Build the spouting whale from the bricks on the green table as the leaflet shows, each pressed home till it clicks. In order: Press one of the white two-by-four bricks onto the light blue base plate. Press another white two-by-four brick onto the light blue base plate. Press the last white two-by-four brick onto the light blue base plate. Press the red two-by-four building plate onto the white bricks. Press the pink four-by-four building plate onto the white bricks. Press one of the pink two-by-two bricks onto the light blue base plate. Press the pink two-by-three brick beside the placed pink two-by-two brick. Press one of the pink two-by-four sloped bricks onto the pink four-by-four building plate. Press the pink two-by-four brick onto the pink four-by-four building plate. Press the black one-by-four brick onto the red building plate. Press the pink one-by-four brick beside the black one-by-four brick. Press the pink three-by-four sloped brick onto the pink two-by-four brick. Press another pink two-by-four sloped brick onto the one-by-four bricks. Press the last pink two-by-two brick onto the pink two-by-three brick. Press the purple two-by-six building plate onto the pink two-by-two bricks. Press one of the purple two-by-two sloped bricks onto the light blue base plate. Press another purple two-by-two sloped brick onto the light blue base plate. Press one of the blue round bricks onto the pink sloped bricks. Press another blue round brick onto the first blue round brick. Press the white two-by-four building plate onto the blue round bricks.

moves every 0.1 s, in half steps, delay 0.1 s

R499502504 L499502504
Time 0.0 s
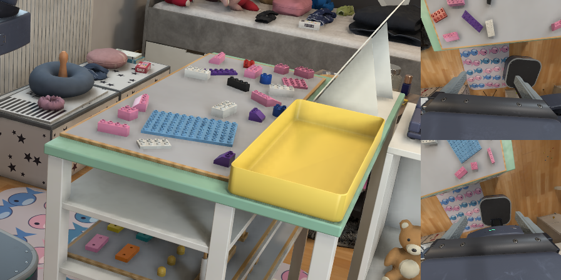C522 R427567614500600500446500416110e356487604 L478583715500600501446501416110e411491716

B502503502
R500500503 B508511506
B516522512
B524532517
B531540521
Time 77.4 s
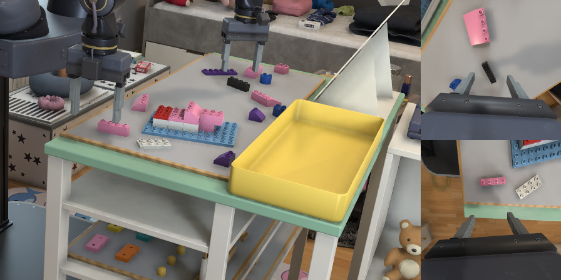C522 R459627567500600500597500476074e417502581 L534629687500600500407500463073e500517733

L539510620500420500500
L535508608500428500500
L531508587500442500500
L521506560500460500500
L513504539500474500500
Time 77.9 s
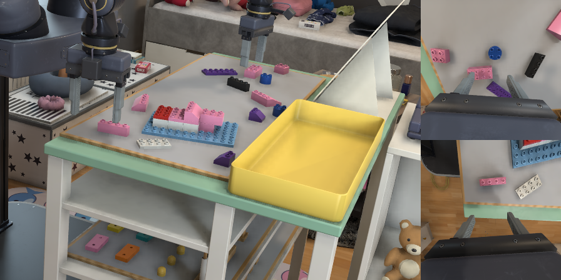C522 R458627567500600500597500476074e417503581 L544631715500600500450500414073e498517743

L506502519500488500500
L501502508
hold
hold
L502512501500498500500
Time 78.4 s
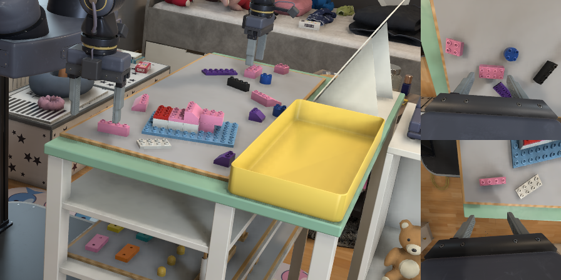C522 R459627566500600500597500476074e417503581 L545632720500600500461500408073e498518745

L503524500
L503534500
L502534501
L500528503
L500518500500500500460
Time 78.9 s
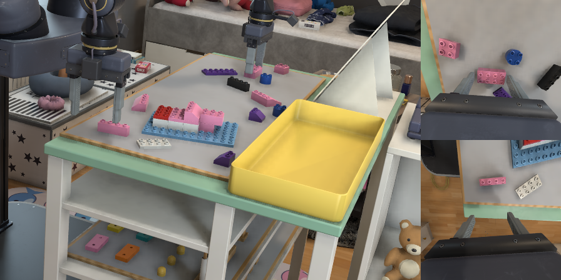C522 R459627566500600500597500476074e418503581 L546638720500600500462500408073e500521744

L499510502500500500460
L499504502500500500460
L500502503500500500460
L500500503500500500490
L500488500500502500490
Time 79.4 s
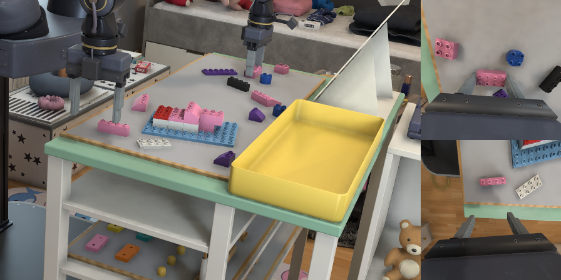C522 R458627566500600500597500476074e417503581 L546639720500600500462500408062e501522743

L496470495500506500490
L489444475500518500500
L480428453500532500500
L468436425500554500500
L458460408499568502500e484470464
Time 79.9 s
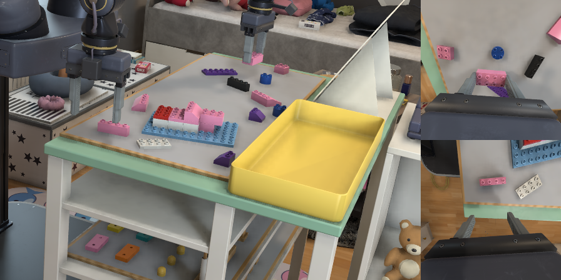C522 R458627566500600500597500476074e417503581 L543627712501600501446501416062e496515742

L455482393499578502500e499486454
L450496385500582500500e507498443
L448502381500584500500
L448502381500584500500
L447502380499586502500
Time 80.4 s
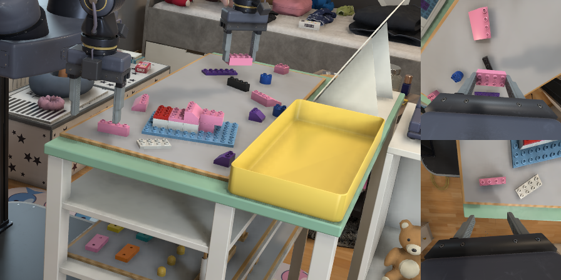C522 R459627566500600500597500476074e417503581 L531623683500600501404501472062e496513734

L447502380499586502500
L448500381500586500500
L447502380498586499500
L448502381498584499500
L450502382497584500500
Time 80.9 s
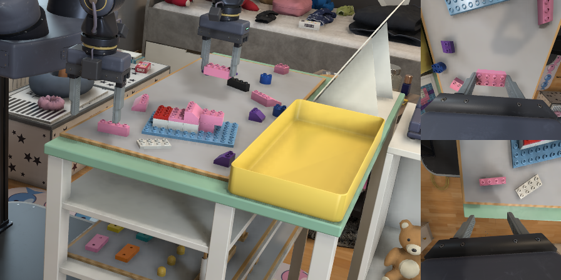C522 R458627566500600500597500476074e417503581 L517623651500600501412500547062e500518717

L450500382499584502500
L447502380500586500500
L447502382498586499500e489556386
L449502386498582499500e481560387
L456502401498572499500
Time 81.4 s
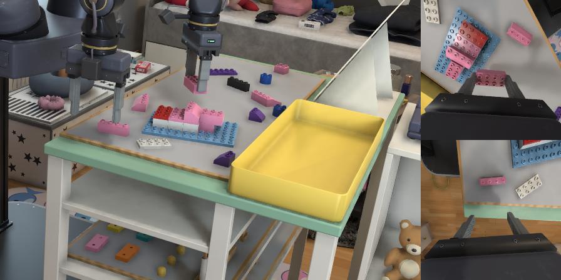C522 R458627566500600500597500476074e417502581 L504623619500600500470500595062e502528695

L461502417498562499500
L472506443497544500500
L485510467499526502500
L493510485500512500500
hold
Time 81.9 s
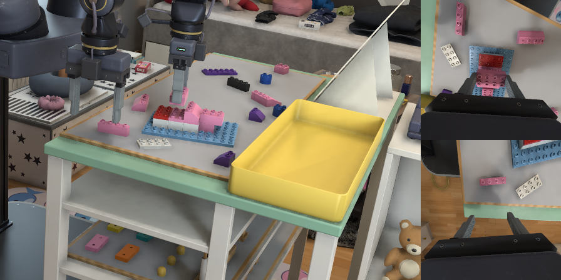C522 R458627566500600500597500476074e417502581 L497625602500600500512500599062e498538680

L499502504498500499500
hold
hold
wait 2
L499500504
L499498504
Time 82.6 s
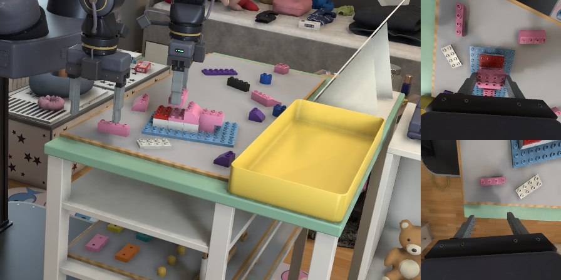C522 R458627566500600500597500476074e417502581 L497625602500600500512500599062e498538679

hold
hold
hold
L500522503
L503540502
L503538502
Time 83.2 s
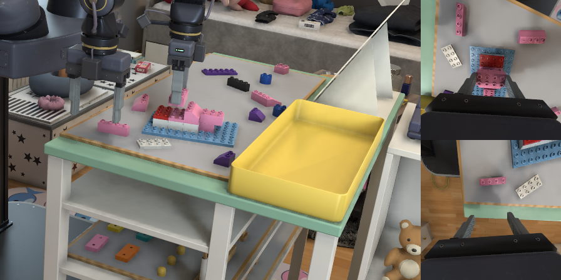C522 R458627566500600500597500476074e417502581 L497626602500600500512500599062e498538679

L503520502500500500500
L502506501
hold
L499502504
L501504508
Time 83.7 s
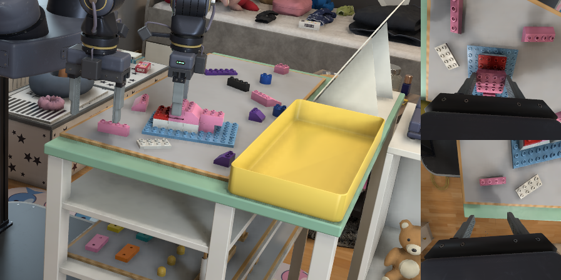C522 R458627567500600500597500476074e417502581 L498631601500600500512500599062e498542678

L499512509
L498522506
L495530506
L495532506
L496518505
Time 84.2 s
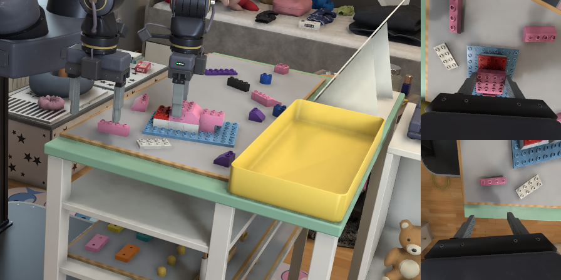C522 R458627567500600500597500476074e418502581 L498632601501600500512500599063e498542678

L496506505
L496502505
hold
hold
L496502505502500501514
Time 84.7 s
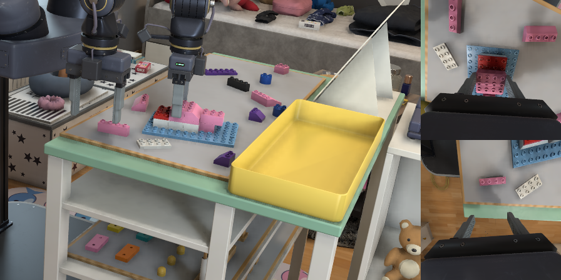C522 R459627566500600500597500476074e417503581 L498632601501600500512500599062e498542678

L498502503502500501507
hold
hold
hold
L499500504
L499492504
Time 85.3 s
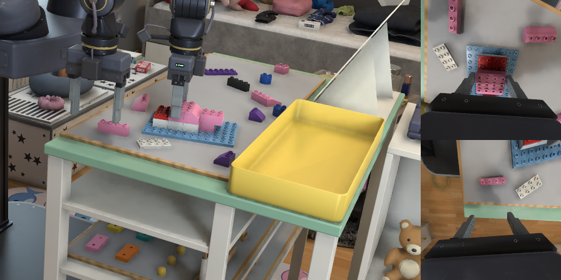C522 R458627566500600500597500476074e417502581 L498632601500600500512500599069e498542677

L499478504
L500468507
L503466512500498500500
L510476530500492500504e499496502
L521490553499484502500
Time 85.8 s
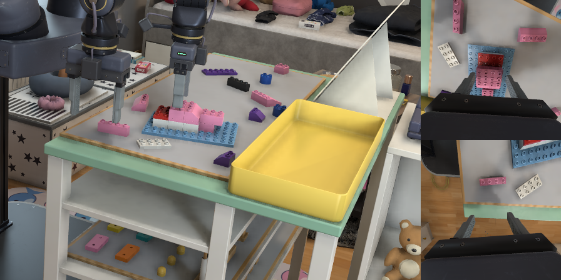C522 R458627566500600500597500476074e417502581 L498626603500600501511499599069e498538679

L534498579500476500500
L545500605498468499500
L549502620500462500500
L553504628500460500500
L553508628500460500500
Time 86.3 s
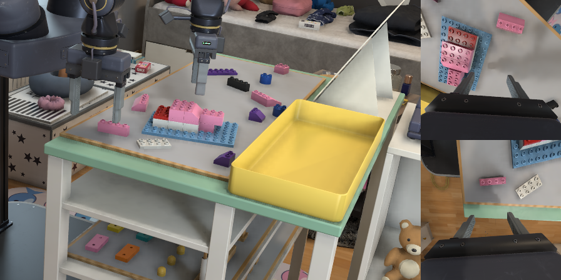C522 R458627567500600500597500476074e417502581 L508625626500600500484500599073e504531697

L552510625500460500500e508482568
L552514625500462500500
L553518628502460501500
L553520628502460501500
L552520625500460500500
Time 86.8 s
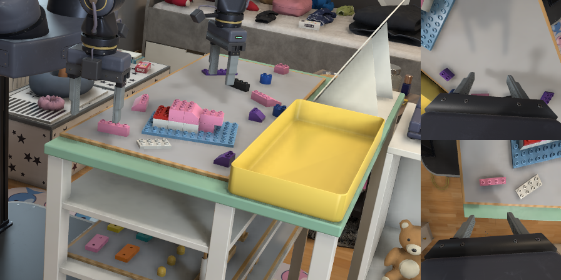C522 R459627567500600500597500476074e418502581 L522628658500600500451500587073e505525722

L550520621500464500500
L542516602500470500500
L532512578500476500500
L523508554500482500500
L512504528
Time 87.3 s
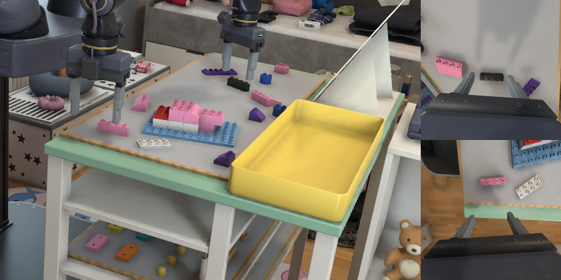C522 R458627567500600500597500476074e418502581 L533632684500600500429500570073e503523738

L503502512
L501502506500500500500
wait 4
L499502502
hold
L499502502
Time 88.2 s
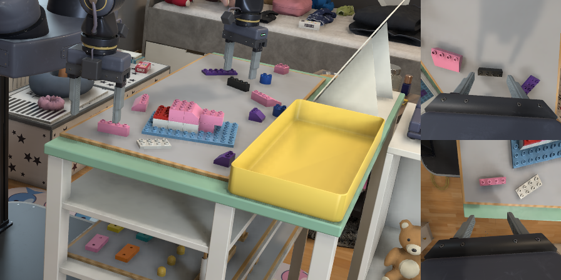C522 R459627566500600500597500476074e418502581 L534632686500600500427500568073e503523740

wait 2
L497512498
L495524494500498500500
L496532495
L500532500e513518475
L499526502
